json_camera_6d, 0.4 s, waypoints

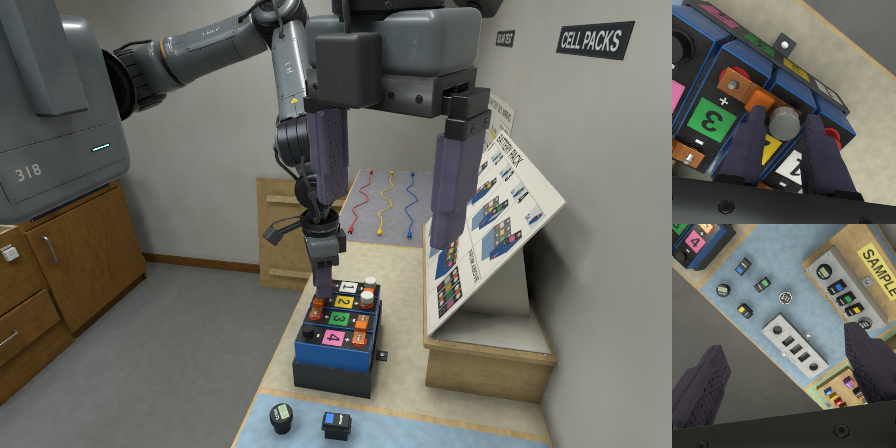R 36 -16 271, 5 86 50, 73 31 -61, 94. L -27 120 712, 1 89 45, -21 -44 87, 31. Base. Camera 563, -2 -89 -45
{"right": {"position": [0.036, -0.016, 0.271], "rotation": [0.686, -0.392, 0.613, 0.726, 0.314, -0.612], "gripper": 0.094}, "left": {"position": [-0.027, 0.120, 0.712], "rotation": [-0.977, 0.109, -0.186, -0.215, -0.440, 0.872], "gripper": 0.031}, "base": [0.000, 0.000, 0.000]}

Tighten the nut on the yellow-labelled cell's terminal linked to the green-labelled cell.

{"right": {"position": [0.036, -0.015, 0.271], "rotation": [0.686, -0.392, 0.613, 0.726, 0.314, -0.612], "gripper": 0.094}, "left": {"position": [-0.028, 0.122, 0.711], "rotation": [-0.879, 0.226, -0.421, -0.477, -0.393, 0.786], "gripper": 0.037}, "base": [0.000, 0.000, 0.000]}
